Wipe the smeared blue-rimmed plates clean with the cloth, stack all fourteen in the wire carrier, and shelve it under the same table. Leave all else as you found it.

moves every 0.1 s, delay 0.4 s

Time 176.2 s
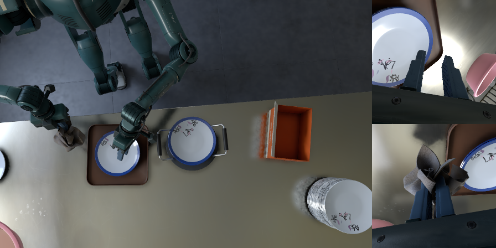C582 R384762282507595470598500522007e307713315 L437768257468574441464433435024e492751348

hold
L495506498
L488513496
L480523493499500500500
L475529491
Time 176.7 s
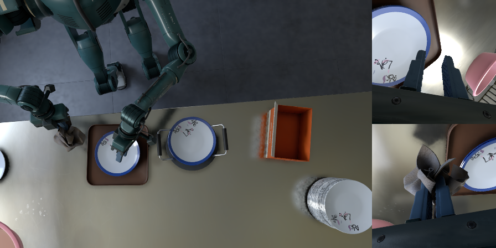C582 R384762282507595470598500522007e307713315 L436768256467574441465433435024e491751348

L473533490499500500500
L474533491498500500500
L482531494
L492528497
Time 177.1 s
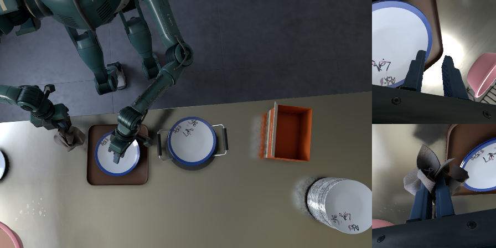C582 R384762282507595470598500522007e307713315 L431773254467574441464432435024e488753347

L498521499
L500514501
L503506505
L506505511
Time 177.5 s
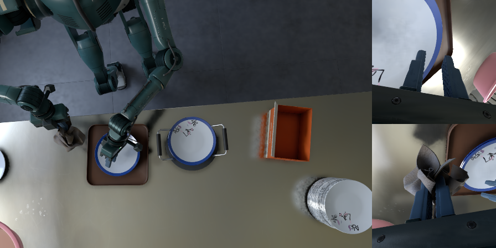C582 R384762282507595470598500522007e307713315 L421788250467573440464431437024e478758346

L509505514
L510505515
L509505514
L508504513
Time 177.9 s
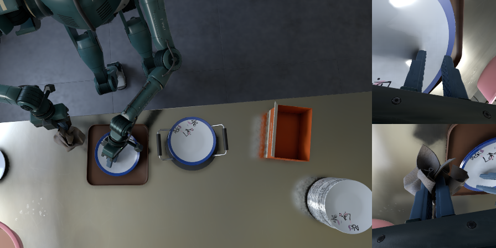C582 R384761282507595470598500522007e307713315 L421793251467572439465431437023e478761347

L503496511501499500500
L497487510
L491474511499500500500
L491467515498501501500
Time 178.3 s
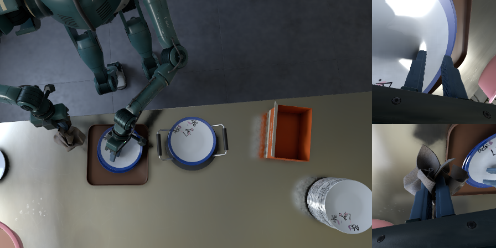C582 R384762282507595470598500522007e307713315 L424793257467572439465430438023e484764351

L501473523495500503500
L513484531492500505500
L522494537490500506500
L527500541489500506500
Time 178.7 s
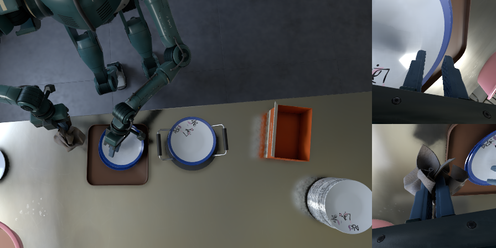C582 R384762282507595470598500522007e307713315 L422787261467571438466430437024e487764352

L529504541489500506500
L529506538489500506500
L524514525491500506500
L518523511493501505500
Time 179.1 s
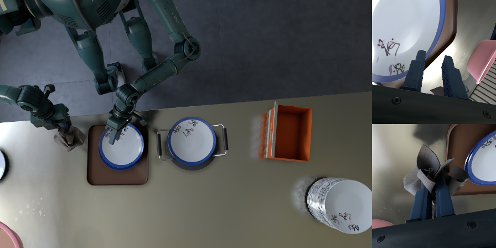C582 R384762282507595470598500522007e307713315 L427779274463562431470421446024e498768362

L513524501494501503500
L509519498496500502500
L505510499
hold
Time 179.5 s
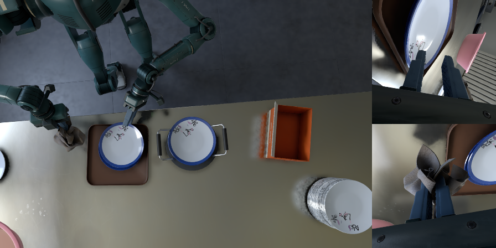C582 R384762282507595470598500522007e307713315 L437781289459548423477412458024e512774385

L500500500
hold
hold
hold
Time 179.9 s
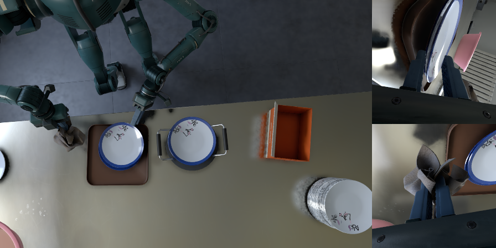C582 R384762282507595470598500522007e307713315 L442790290456540420481408465024e513776392

L503494506501500499500
L505487510503500498500
L501483503507500496500
L493484490510500494500
L484490474511500494500
L477497461511500494500
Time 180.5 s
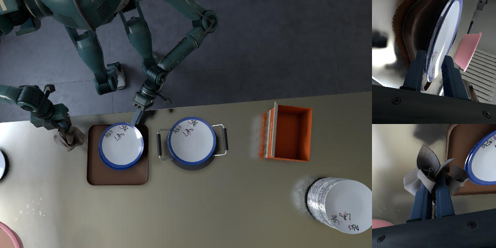C582 R384762282507595470598500522007e307713315 L443789291456541420480409464024e514775393

L474500456511500494500
L473501455511500494500
L475504457509500495500
L476508459507500496500
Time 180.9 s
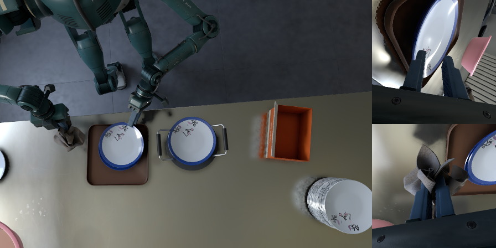C582 R384762282507595470598500522007e307713315 L440783287460554426474416452024e512770380

L483517470505500497500
L491523483
L498522493
L500517498
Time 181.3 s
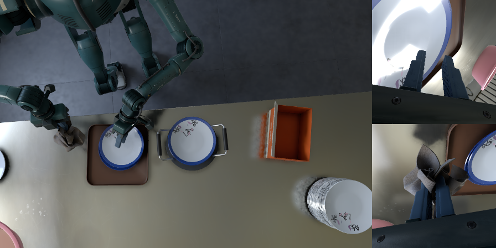C582 R384762282507595470598500522007e307713315 L429784267465568436467427440024e496763357

L503509504
L506505510
L508505513
L508504512
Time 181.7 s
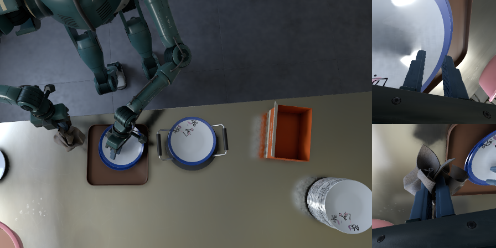C582 R384762282507595470598500522007e307713315 L424792258467572440465431437024e486762351

L507498509
L505489507500500500500
L505478508498500501500
L508473514496500502500
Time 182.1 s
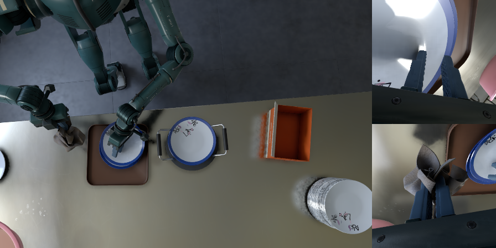C582 R384762282507595470598500522007e307713315 L426793261466571439465430438023e489764353

L515482524494500503500
L520493534492500504500
L522498538491500505500
L522499539491500506500e530516548
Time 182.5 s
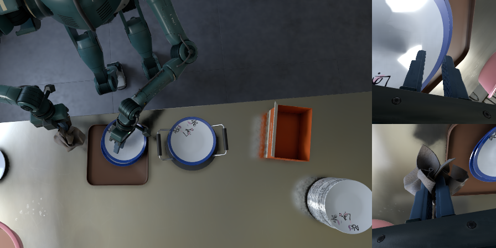C582 R384762282507595470598500522007e307713315 L428788265466571438466429438024e493763355

L522500539491500506500
L522502537491500505500
L518508526491500505500
L512515514492500505500
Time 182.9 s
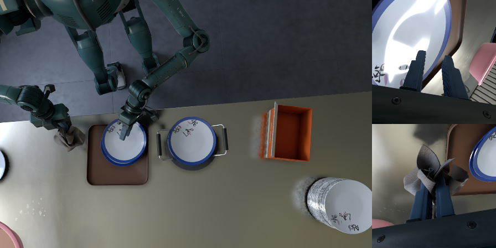C582 R384762282507595470598500522007e307713315 L436783279462561430470421447024e506767369

L507516503494500503500
L503515497496500502500
L501509496
hold
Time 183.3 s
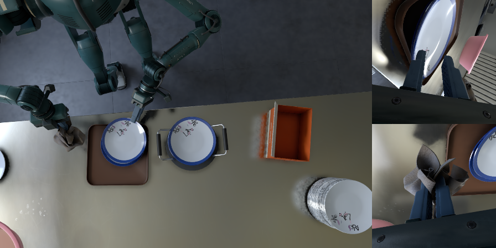C582 R384761282507595470598500522007e307713315 L445784294458548423477412458024e517771391

hold
hold
L496504497500500500495
L492508494499500501500
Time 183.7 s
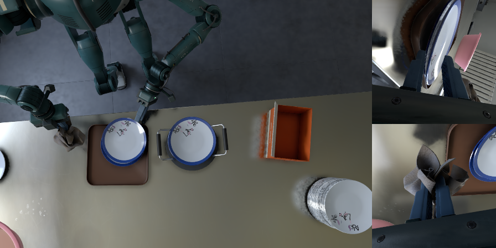C582 R384762282507595470598500522007e307713315 L446790294456541420480409464024e516774397

L490509493
L492508494499500500500
L495505497
hold
hold
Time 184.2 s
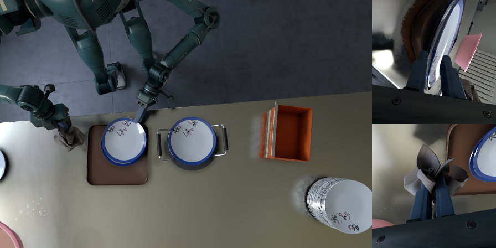C582 R384762282507595470598500522007e307713315 L445791293456540420481408465019e515776395

L500501499500500500481
hold
hold
L500500500
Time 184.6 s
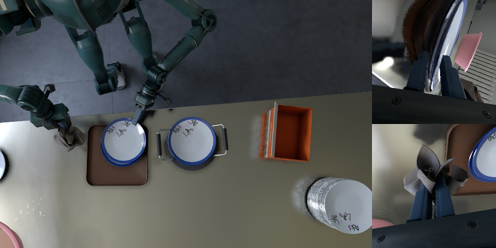C582 R384762282507595470598500522007e307713315 L442793291456539419481408466019e512778394

hold
hold
hold
hold
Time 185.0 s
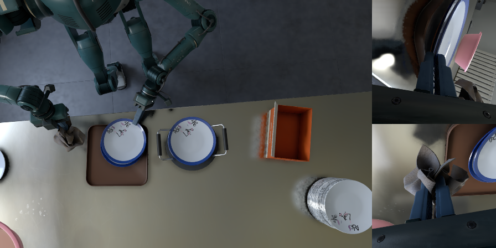C582 R384762282507595470598500522007e307713315 L442793291456539419481408466004e512778394

L501494501500500501500
L501484502499500502500
L501473501497500503500
L501467501495500503500
L506461501496499502500
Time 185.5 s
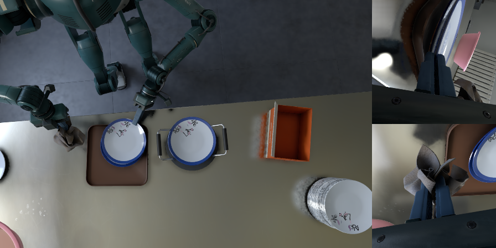C582 R384762282507595470598500522007e307713315 L442793291456538419481407467003e512778394

L511456501498498502500
L517455500499497501500
L524458500498496500500
L537468500498492501500
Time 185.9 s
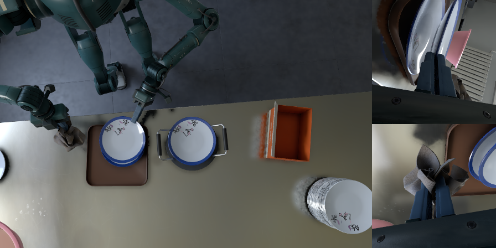C582 R384762282507595470598500522007e307713315 L443781292455534417484406470003e514776394

L548482500499488501500e512489520
L553493499499487500500
L554499499499487500500
L556502499500487501500
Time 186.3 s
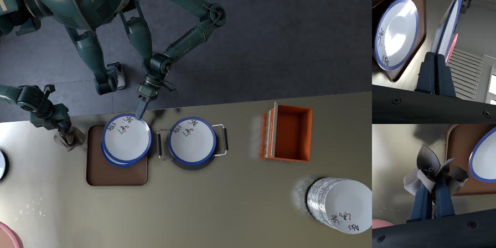C582 R384762282507595470598500522007e307713315 L452763292460533415486406470003e520767392

L555502500500487501500
L552501500499488500500
L547501500499489500500
L536501500499492500500
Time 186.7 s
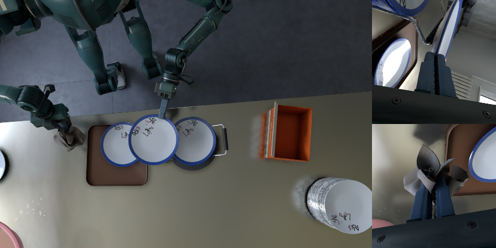C582 R384762282507595470598500522007e307713315 L476760292477533408493405468003e526761402

L524500500499494500500
L512499500
hold
hold
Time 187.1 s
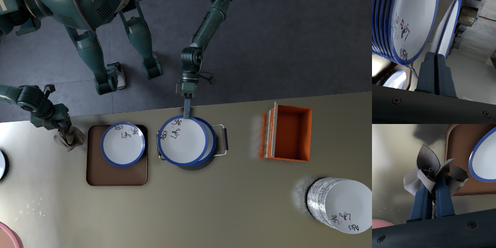C582 R384762282507595470598500522007e307713315 L497761292493533406499406467003e529756411

hold
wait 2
L499499500
hold
hold
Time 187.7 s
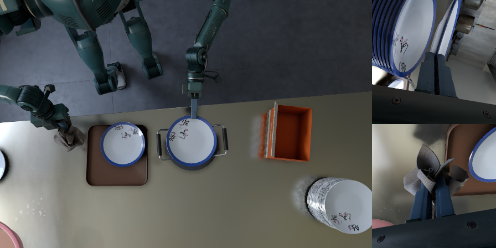C582 R384762282507595470598500522007e307713315 L502761292496533406500406467003e530755413

hold
L499506498501500499500
L499513496504500499500
L499516496506500499500
L500515496505500499500
L500513498504500500500
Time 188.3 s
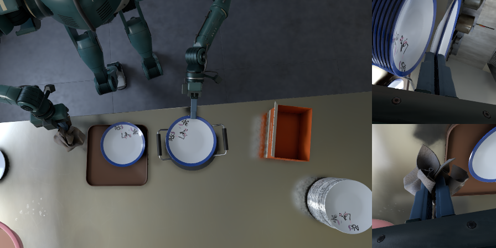C582 R384762282507595470598500522007e307713315 L501762292496533406500406467003e530755413

L500511499504500500516
L500507500
hold
hold
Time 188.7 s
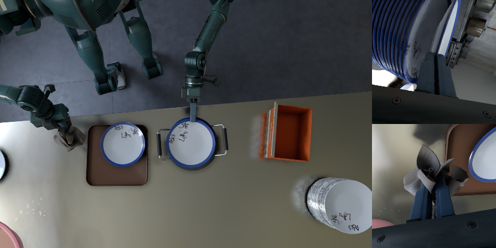C582 R384762282507595470598500522007e307713315 L501769290497541409498409459003e529756410

hold
hold
hold
L500502502507500500500
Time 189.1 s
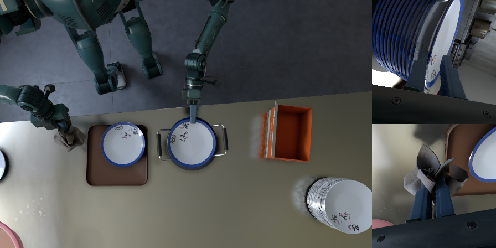C582 R384762282507595470598500522007e307713315 L501771290497544410498410456019e529757409

L500503504514500499500
L500503506517500499500
L500504507518500499500
L500504508519500499500
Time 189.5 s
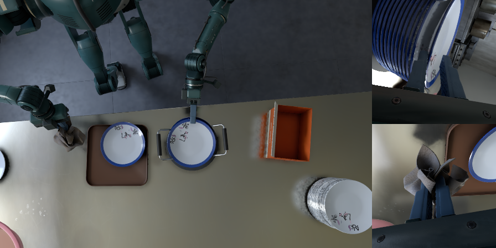C582 R384762282507595470598500522007e307713315 L501771290497545411498411455019e529757409

L500505510519500499506
L500505514515500500500
L501502517510500500500
L499489517
